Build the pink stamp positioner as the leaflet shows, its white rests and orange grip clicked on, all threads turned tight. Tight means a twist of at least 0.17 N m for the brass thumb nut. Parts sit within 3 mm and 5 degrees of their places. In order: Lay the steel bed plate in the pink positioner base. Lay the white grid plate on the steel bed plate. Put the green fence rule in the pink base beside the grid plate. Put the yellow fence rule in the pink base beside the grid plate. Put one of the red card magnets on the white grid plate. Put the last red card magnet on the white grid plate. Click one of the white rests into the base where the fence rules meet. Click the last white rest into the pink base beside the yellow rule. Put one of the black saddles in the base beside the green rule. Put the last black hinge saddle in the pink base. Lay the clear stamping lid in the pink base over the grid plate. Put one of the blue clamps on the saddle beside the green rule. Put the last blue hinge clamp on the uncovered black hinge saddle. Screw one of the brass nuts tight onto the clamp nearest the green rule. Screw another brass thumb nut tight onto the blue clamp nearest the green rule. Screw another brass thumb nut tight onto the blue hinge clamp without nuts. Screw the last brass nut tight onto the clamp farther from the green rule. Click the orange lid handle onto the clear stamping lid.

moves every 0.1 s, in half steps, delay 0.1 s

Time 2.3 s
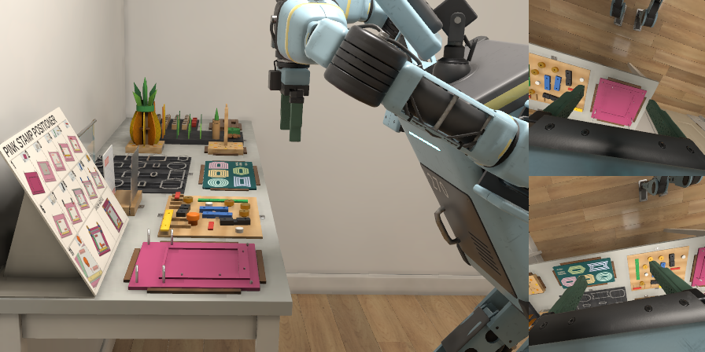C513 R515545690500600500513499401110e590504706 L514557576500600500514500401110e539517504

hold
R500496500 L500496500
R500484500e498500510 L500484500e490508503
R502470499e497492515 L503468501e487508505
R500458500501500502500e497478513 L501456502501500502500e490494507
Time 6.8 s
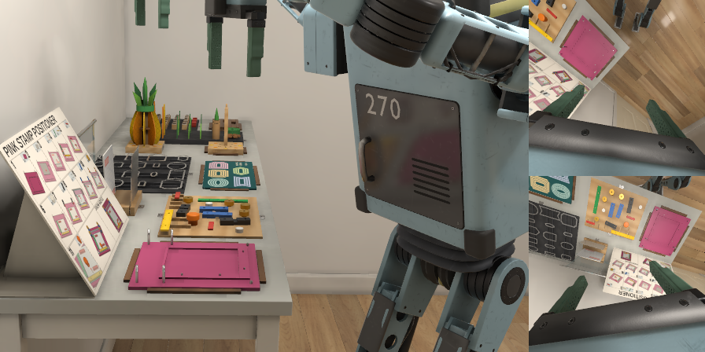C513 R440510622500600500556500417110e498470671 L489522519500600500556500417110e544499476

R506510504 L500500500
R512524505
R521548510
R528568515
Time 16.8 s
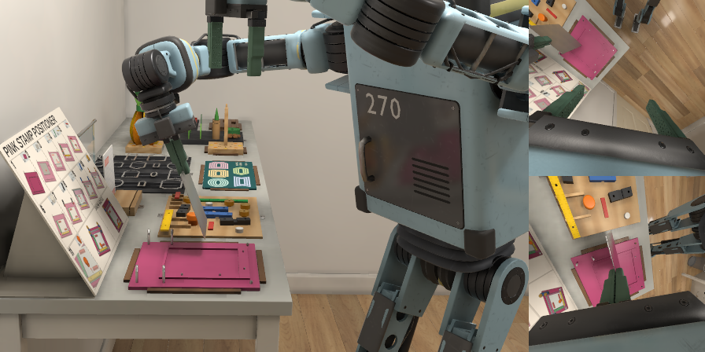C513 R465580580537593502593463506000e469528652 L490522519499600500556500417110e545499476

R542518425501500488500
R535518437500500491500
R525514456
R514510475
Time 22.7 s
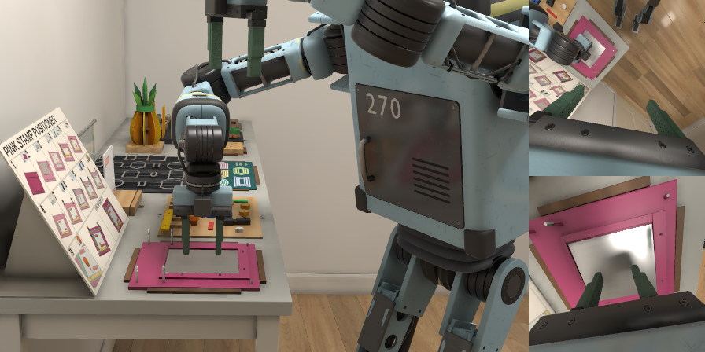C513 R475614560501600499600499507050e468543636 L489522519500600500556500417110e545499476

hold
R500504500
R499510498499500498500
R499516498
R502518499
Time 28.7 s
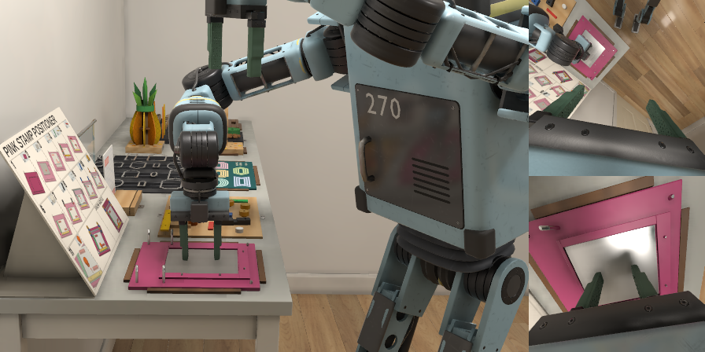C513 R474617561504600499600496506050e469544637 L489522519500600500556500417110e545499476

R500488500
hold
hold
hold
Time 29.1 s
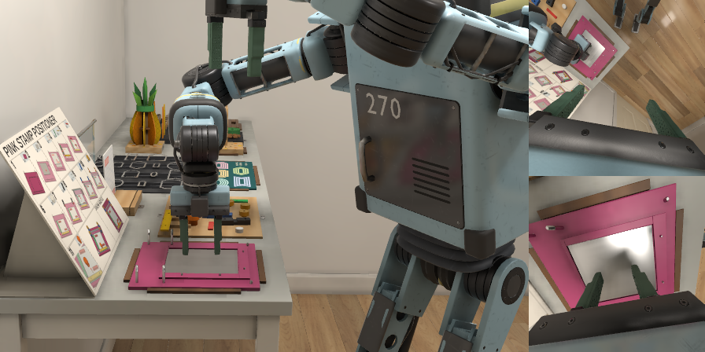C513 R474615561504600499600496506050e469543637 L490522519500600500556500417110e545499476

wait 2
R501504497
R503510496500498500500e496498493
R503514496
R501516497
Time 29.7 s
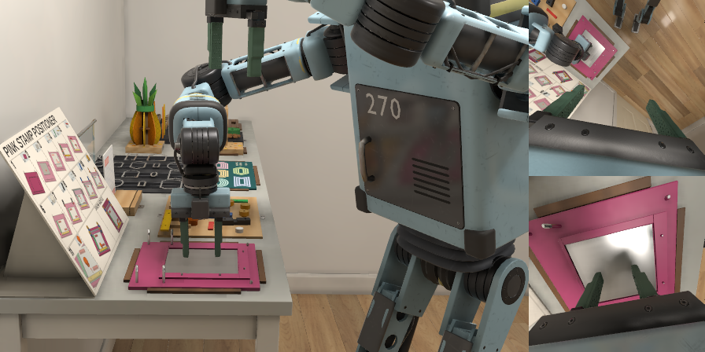C513 R475616560504600499600496507050e468543636 L489522519500600500556500417110e544499476

R499512498
R500508500
R500504500501500502500
R499502503
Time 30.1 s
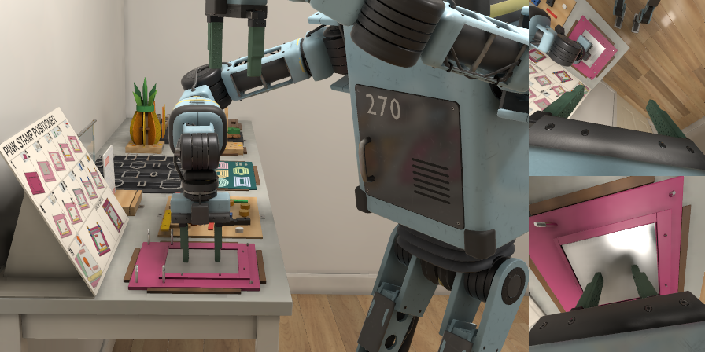C513 R475618560504600499600496507050e468544635 L490522519499600500556500417110e544499476

R497502504
hold
R499498503
R498494501
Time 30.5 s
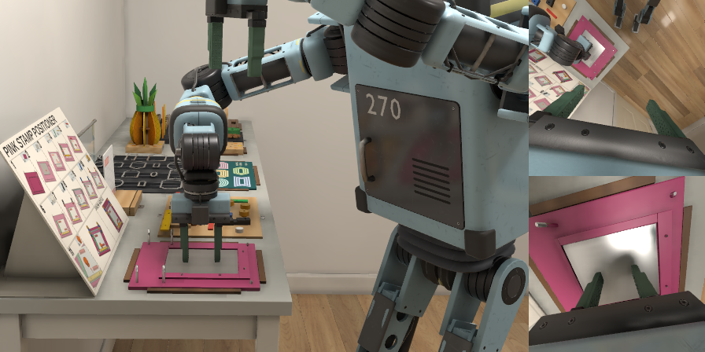C513 R474618560503600500600497507050e468544635 L490522519500600500556500417110e544499476

R497488499
R500484500
R500486500
R500490500
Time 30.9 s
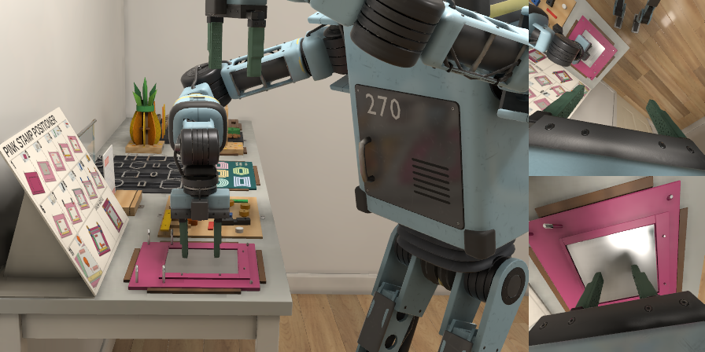C513 R474616561503600500600497507050e468543636 L490522519500600500556500417110e544499476

R500494500
hold
hold
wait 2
R495492507
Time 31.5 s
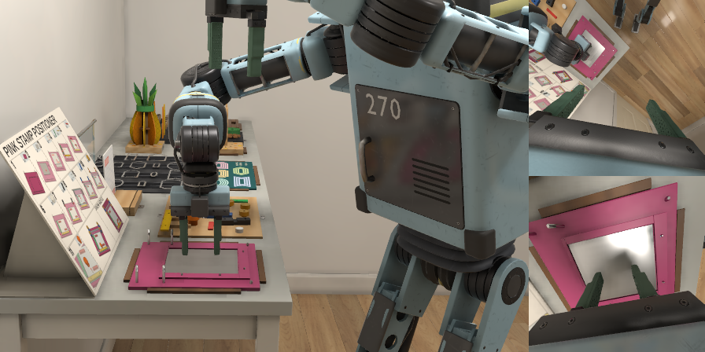C513 R474615561503600500600497507050e468543636 L490522519500600500556500417110e544499476

R488484517
R474472533
R462464549
R454458564
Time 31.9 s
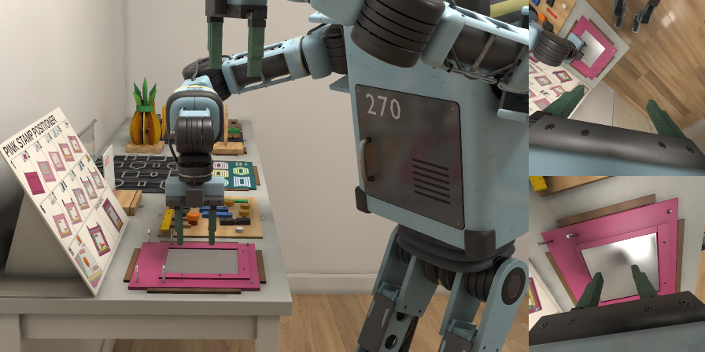C513 R470610566503600500600497507050e468540640 L490522519500600500556500417110e544499476

R446454575501500497476
R440456580
R438458581
R441462582
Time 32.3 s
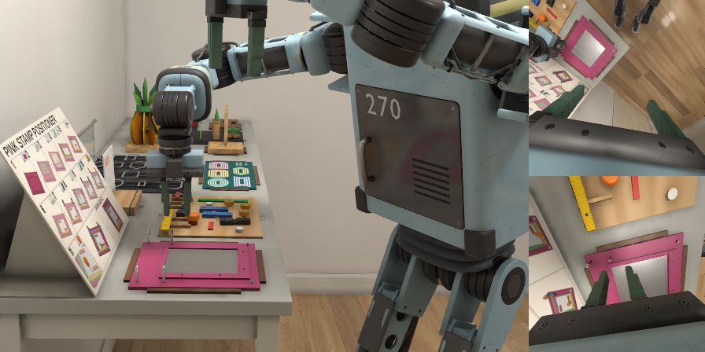C513 R458600582504600500600496507026e471533655 L490522519500600500556500417110e544499476

R440464580
R438466581e524468546
R439466583
R437466584
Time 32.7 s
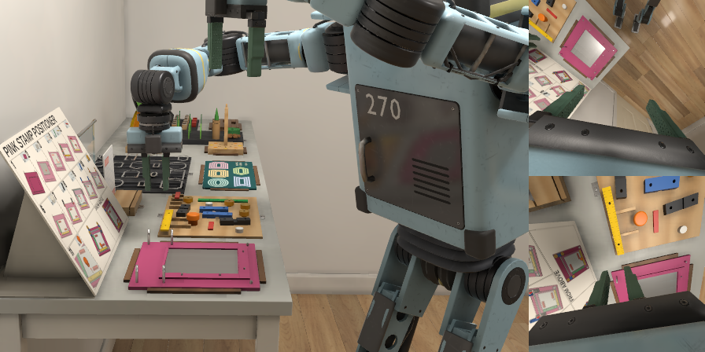C513 R444592600504600500600496507026e477526667 L489522519500600500556500417110e544499476

R439470583
R437472584
R437474584502500499500
R437474584
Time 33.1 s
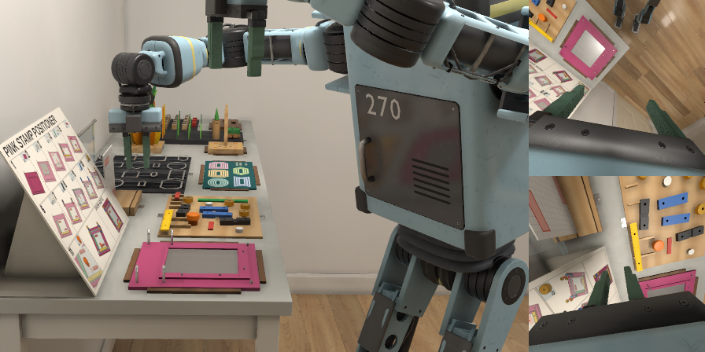C513 R431586618504600500600496507026e481522674 L490522519499600500556500417110e544499476

R437478584
R435482584
R435486584
R442490576
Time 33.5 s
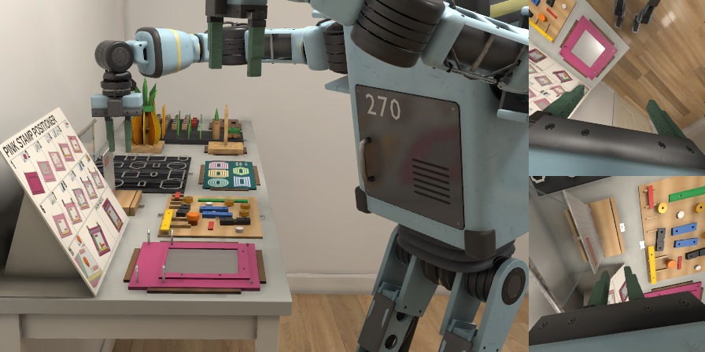C513 R417581637505600500600495507026e482521674 L490522519499600500556500417110e544499476

R449494564e486496482
R464500545
R478500527
R491502513
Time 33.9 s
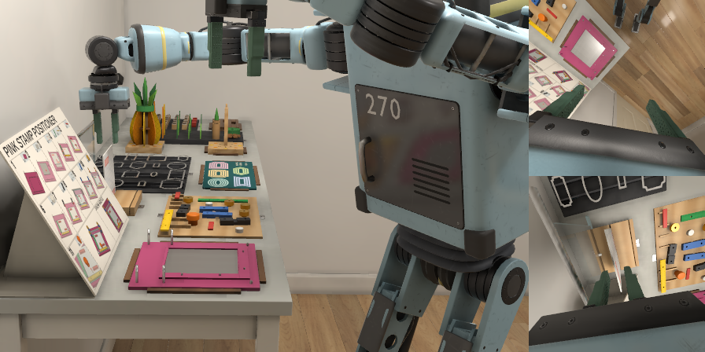C513 R407580649505600499600495507026e479521671 L489522519499600500556500417110e544499476

hold
hold
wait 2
R500506500
R500512500500502500500
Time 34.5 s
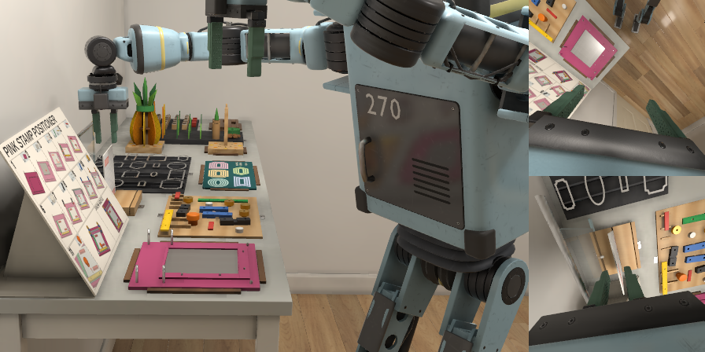C513 R407581650504600500600496507026e479521670 L490522519500600500556500417110e544499476

R500518500
R500524500
R502526499
R502524499
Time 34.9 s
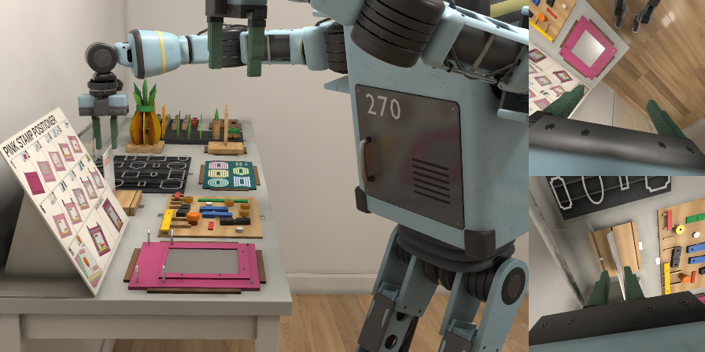C513 R407585650504600500600496506026e479522670 L489522519500600500556500417110e544499476

R503518501
R501510502
R500504500
hold
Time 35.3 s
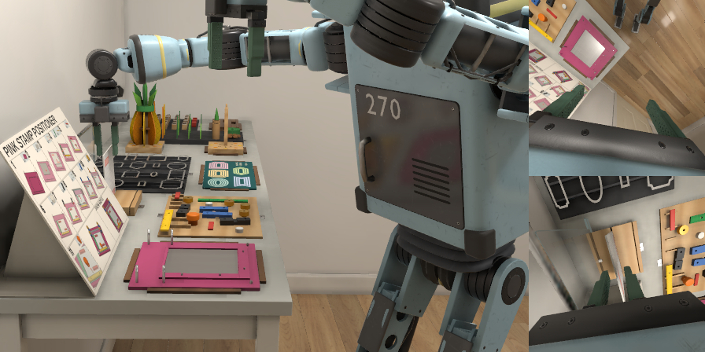C513 R407588650504600500600496506026e479523670 L490522519500600500556500417110e544499476

R500500500500500500474
hold
hold
hold
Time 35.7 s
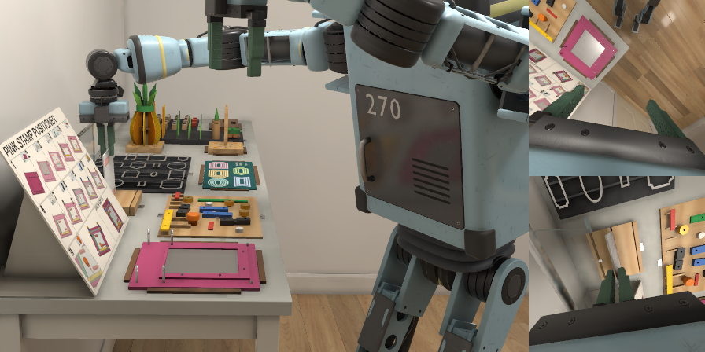C513 R407588650504600500600496506002e479523670 L490522519500600500556500417110e544499476

hold
R499494498
R499486498
R502476499
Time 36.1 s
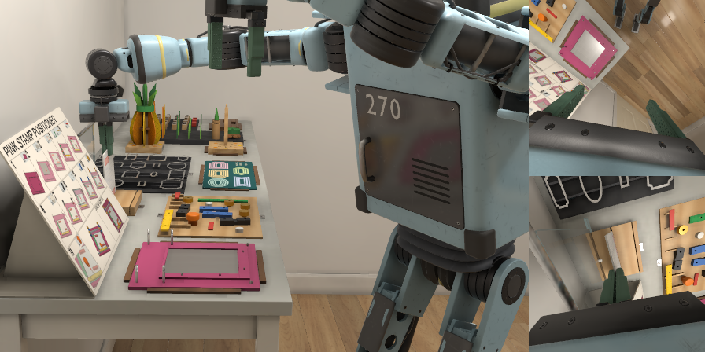C513 R407588650505600500600495506001e479523670 L489522519500600500556500417110e544499476

R508466498
R525462492
R544464485
R562472471499500498500
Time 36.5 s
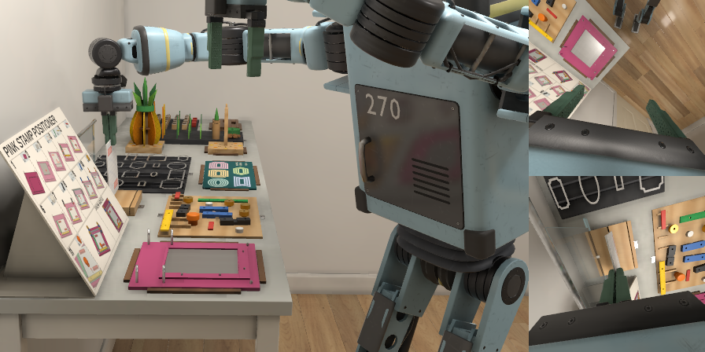C513 R411580649504600500600496506001e481521673 L489522519500600500556500417110e544499476

R575480458
R578488447500500496500
R577492436500500491500
R573496427500500487500
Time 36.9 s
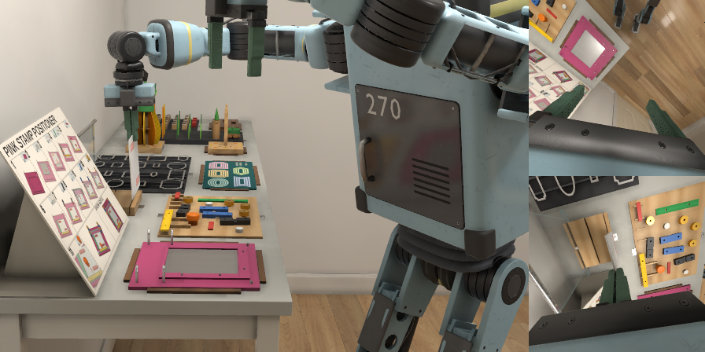C513 R427576639506600500600494506001e488518681 L490522519500600500556500417110e544499476

R568498423500500487500
R565500416499500485500
R564502414501500484500e471504470
R559504414501500484500
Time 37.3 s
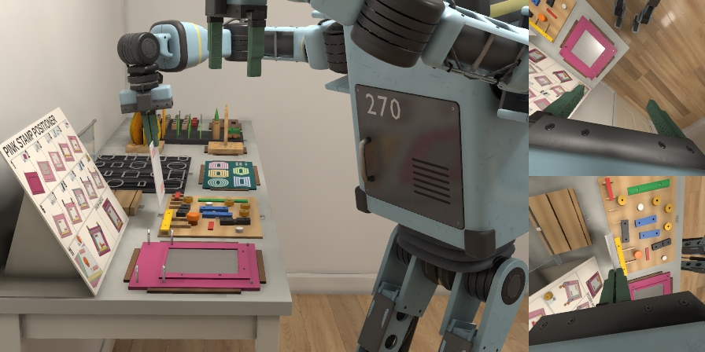C513 R442576622516599501598484506001e486519679 L490522519500600500556500417110e544499476

R555504414501500484500
R556508411500500482500
R553508410500500482500
R550510409501500484500
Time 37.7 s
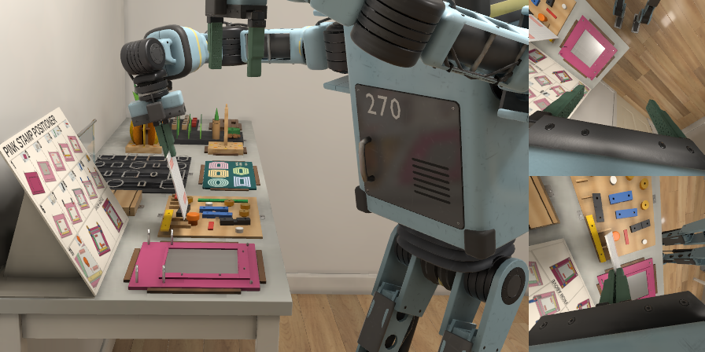C513 R454577603528596502596472506001e479521670 L489522519500600500556500417110e544499476

R548510408501500484500
R548512408501500484500e466516432
R547514411501500484500
R546518409500500487500
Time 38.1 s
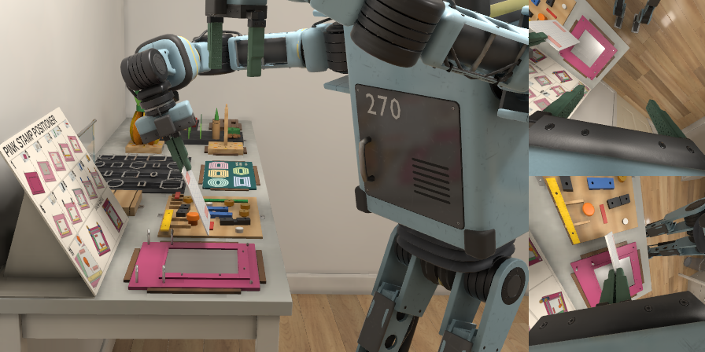C513 R465580583540592503592460506001e471526656 L489522519500600500556500417110e544499476

R543520413499500489500
R539520422500500491500
R531520437
R520516456499500498500
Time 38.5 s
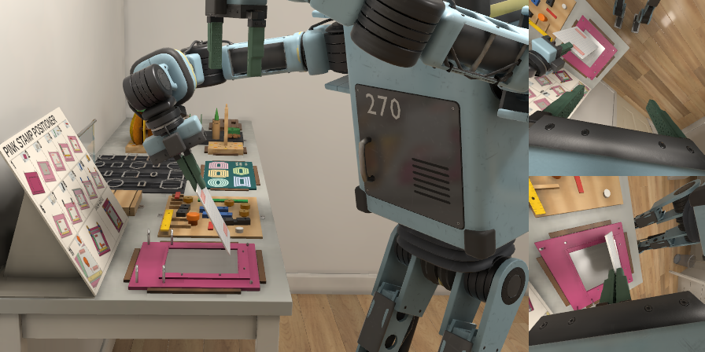C513 R474584565547588503588453506001e466531640 L489522519500600500556500417110e544499476

R513510473499500498500
hold
R501502497
R500500500
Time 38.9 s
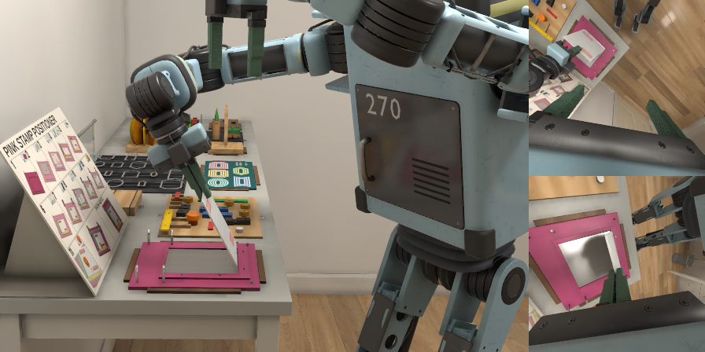C513 R476586560548588503588452506001e465533634 L489522519500600500556500417110e544499476

Re498492501
hold
hold
hold
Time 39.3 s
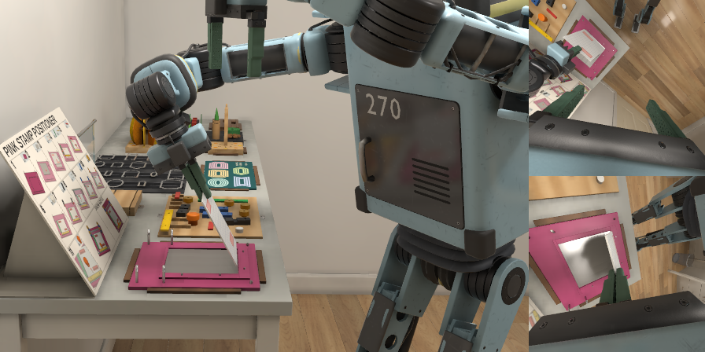C513 R476586560548588503588452506001e465533634 L490522519500600500556500417110e544499476

R498502501
R498506501
R501510502
R501510502
R501508502
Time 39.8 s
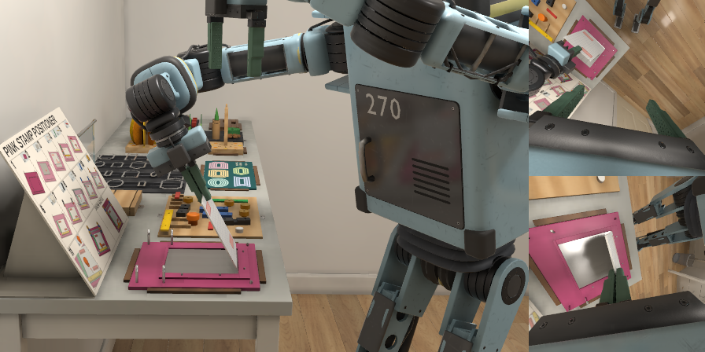C513 R476587560548588503588452506001e465533634 L489522519500600500556500417110e544499476

R500508500
hold
hold
hold
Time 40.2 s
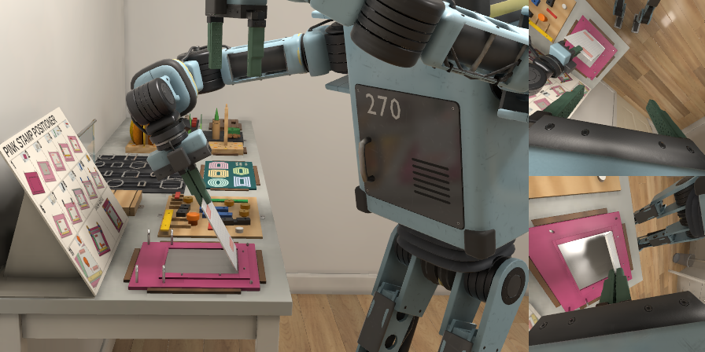C513 R476589560548588503588452506001e465534634 L489522519500600500556500417110e544499476

R501500502
R501502502502498499500
R501506502
R503508501
hold
R503504501500500500521
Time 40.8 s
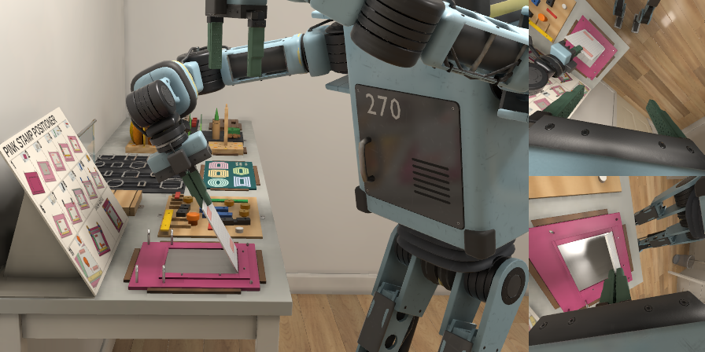C513 R477590561548588504587452506001e465534634 L489522519500600500556500417110e544499476

hold
hold
R500498500
hold
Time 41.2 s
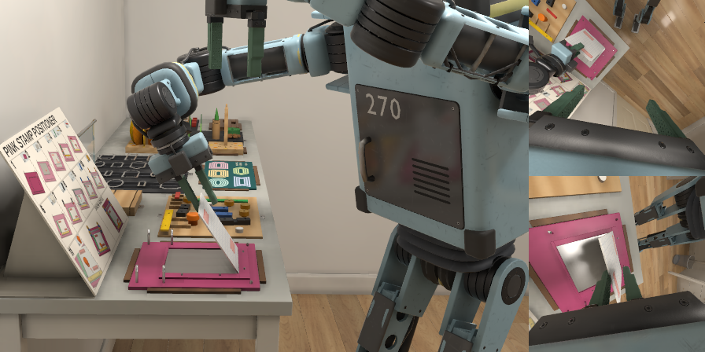C513 R477590561548588504587452506022e465534634 L489522519500600500556500417110e544499476

R493504499
R484512499
R470522499
R459532498
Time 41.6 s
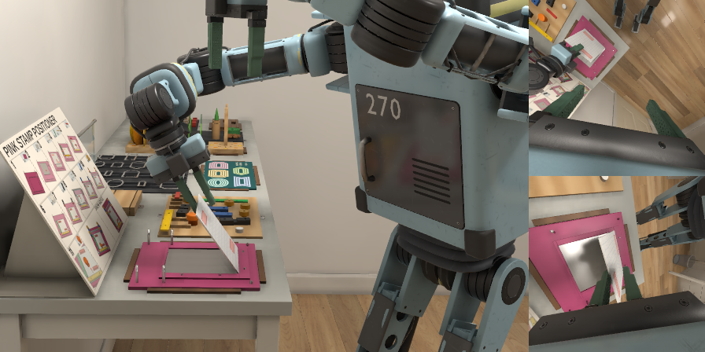C513 R475591561548588504587452506022e465535634 L490522519500600500556500417110e544499476

R455542496
R458550497
R463552498
R468552498
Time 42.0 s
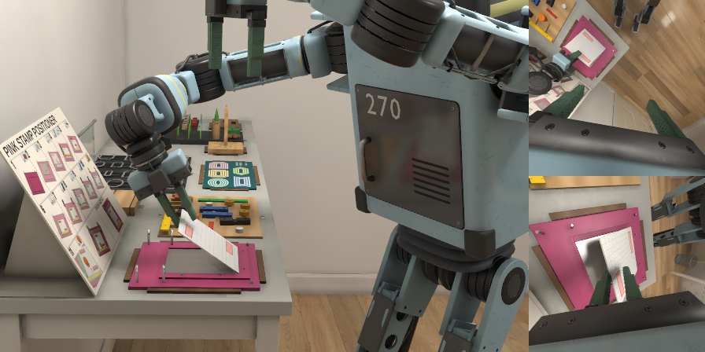C513 R466600560548587504587451506022e465538629 L489522519500600500556500417110e544499476

R479546497
R486538498
R491532500
R492526502
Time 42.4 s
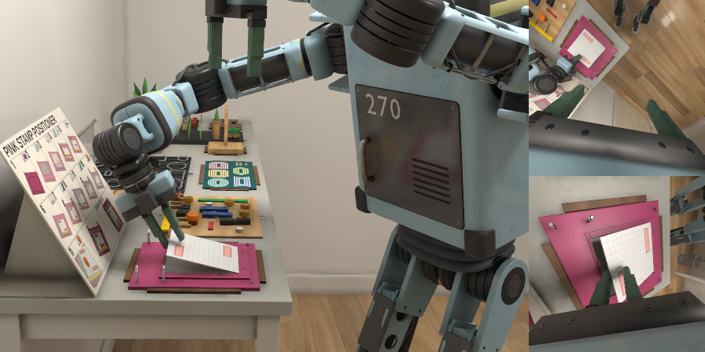C513 R461610560548587504587451506022e466543625 L489522519500600500556500417110e544499476

R491516500
R492510497
R493502499
R493496499e496490497
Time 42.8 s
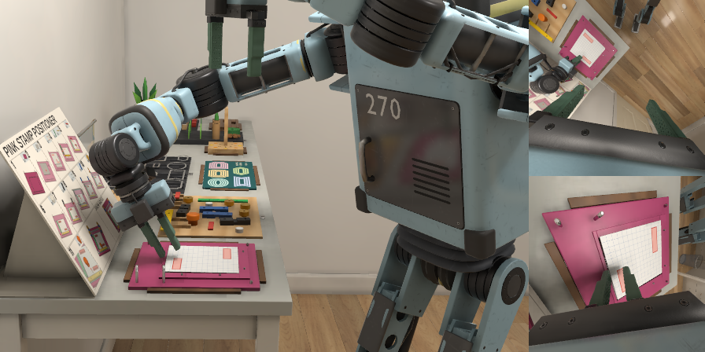C513 R459614560548587504587452506022e467544623 L489522519500600500556500417110e544499476

R494492501
R496494500
hold
hold
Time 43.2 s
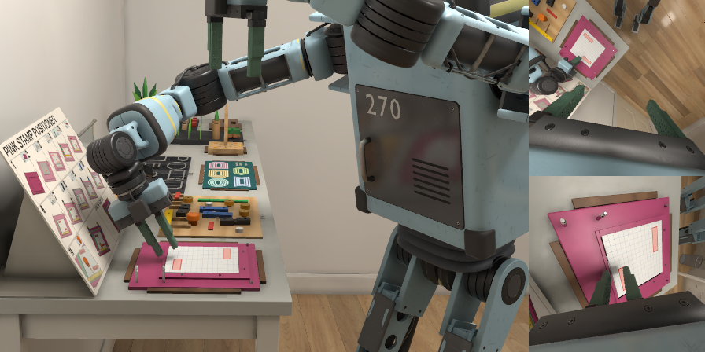C513 R458613560548588504587452506022e466543623 L489522519500600500556500417110e544499476

hold
R504492500499500503500
R509484500499500507528
R519486502500500518500
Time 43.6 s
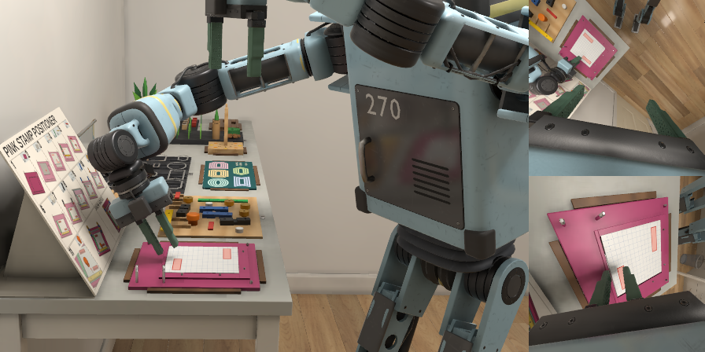C513 R459612560547588504588453506022e466543624 L489522519500600500556500417110e544499476

R530494503498500528500
R535500502497500533500
R538506503497500533500
R539510502498500535500
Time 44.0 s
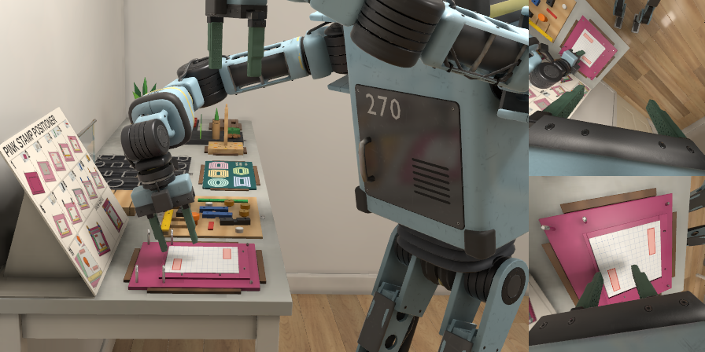C513 R465611560527596502596473507050e466540631 L490522519500600500556500417110e544499476

R539512502498500535500
R537514502496500527500
R531520504497500520500
R519520502
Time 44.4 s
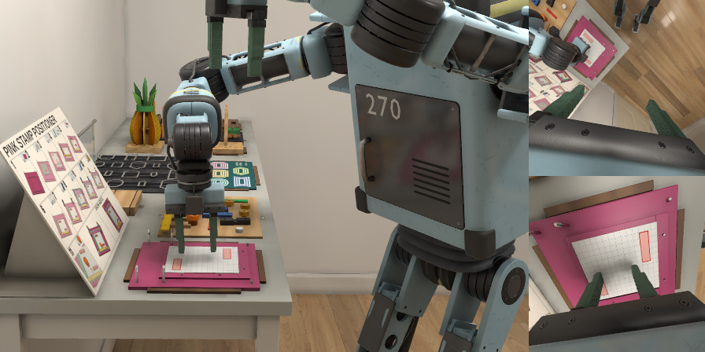C513 R473614561504600500600496507050e467540635 L490522519500600500556500417110e544499476

R507520501
R500514500500500500500
R500508500
hold
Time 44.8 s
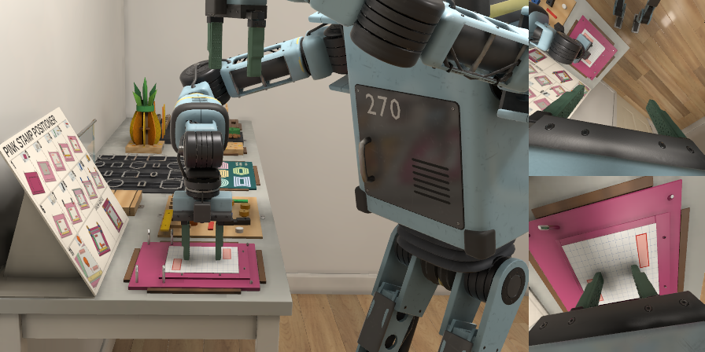C513 R475617561501600500600499506050e468542636 L489522519500600500556500417110e544499476

R501504497
R500504496
R499506494
hold
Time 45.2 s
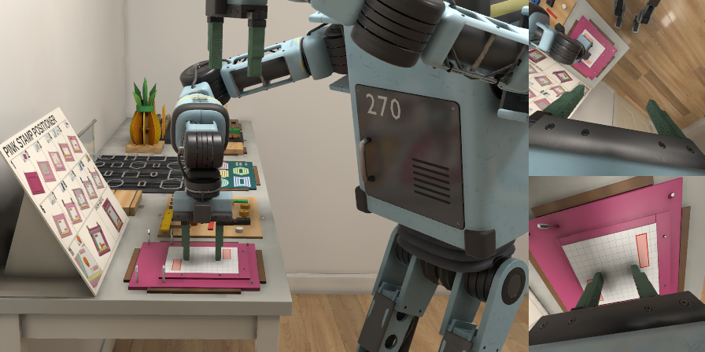C513 R475618560501600500600499506050e468542635 L490522519500600500556500417110e544499476

R500502496
R501498497
R501494497
R499488498
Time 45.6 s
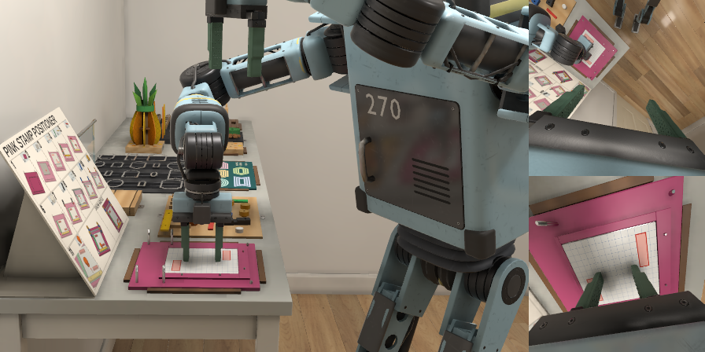C513 R475618560501600500600499506050e467543634 L489522519500600500556500417110e544499476

R500484500e496486500
R501486502
R500488500
hold
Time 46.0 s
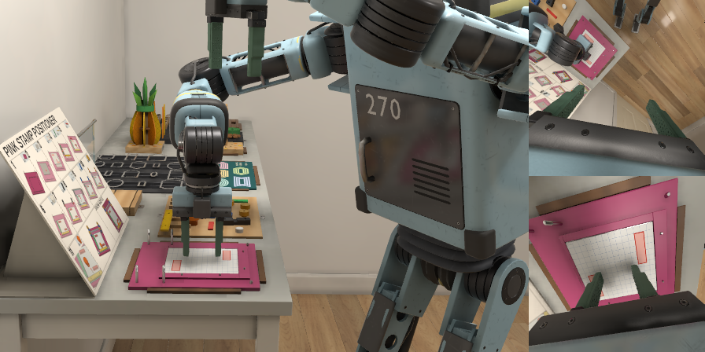C513 R475615560501600500600499507050e467541634 L490522519500600500556500417110e544499476

hold
hold
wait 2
R499498512500506500500
R500494527500514500500
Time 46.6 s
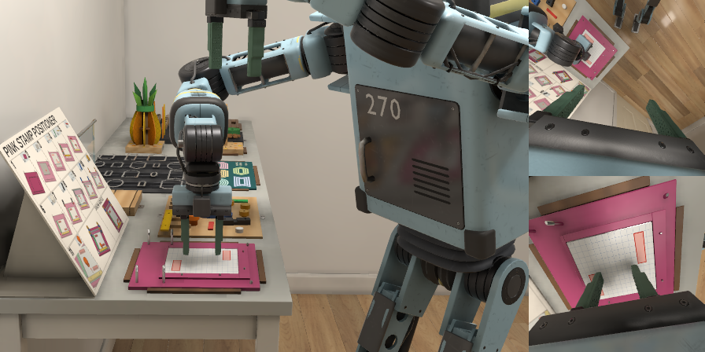C513 R475614560502600500600499506050e467540635 L490522519500600500556500417110e544499476

R501490551500524500500
R503490572500534500500
R504490592500542500500
R503492604500548500478
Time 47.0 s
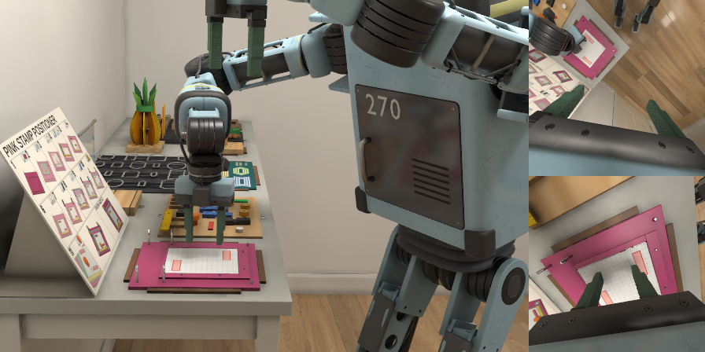C513 R475612572501600499599499485050e469538645 L489522519500600500556500417110e544499476

R503492608502550499500
R503492608502552499500
R504494610500552500500
R503496608501550502500
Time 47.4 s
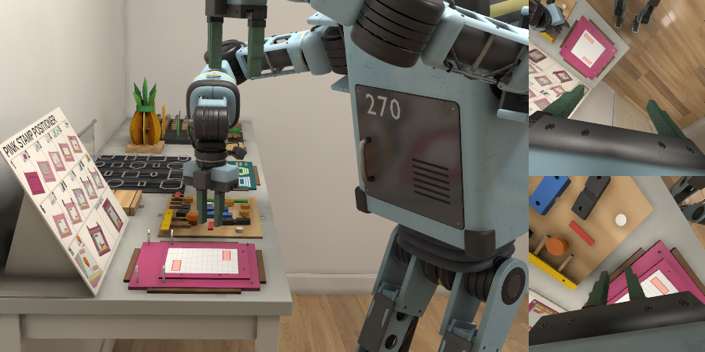C513 R476610596501600500586499449028e478532667 L489522519500600500556500417110e544499476

R503496608503550501500
R502496611502552499500
R502498611500552500500
R503498608500550500500
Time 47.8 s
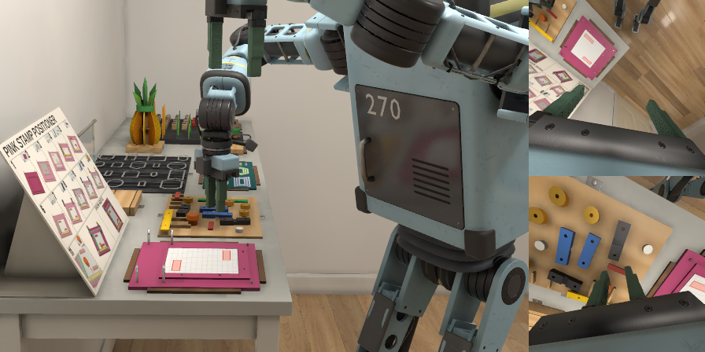C513 R476609620500600500560500420028e493521685 L489522519500600500556500417110e544499476

R503498608500550500500e575450545
R502500609500550500500e574452539
R503502608500546500500e569458530
R502502606500542500500
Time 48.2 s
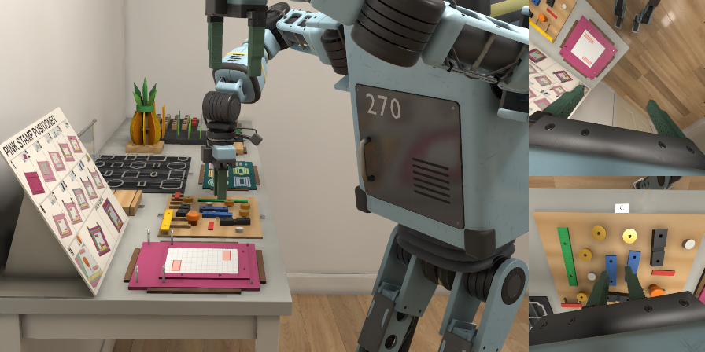C513 R477609644500600500526500403028e509510695 L490522519499600500556500417110e545499476

R501504594500532500500
R501508578502520499500
R502512553502510499500
R498512532501504502500
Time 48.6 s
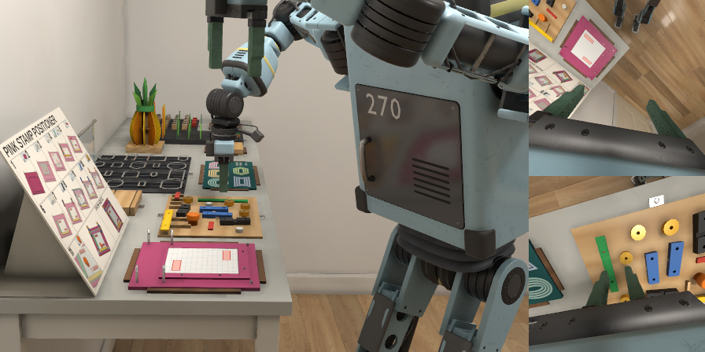C513 R477611663500600500505500400028e519503699 L490522519500600500556500417110e544499476

R498510514
hold
R501502497
hold
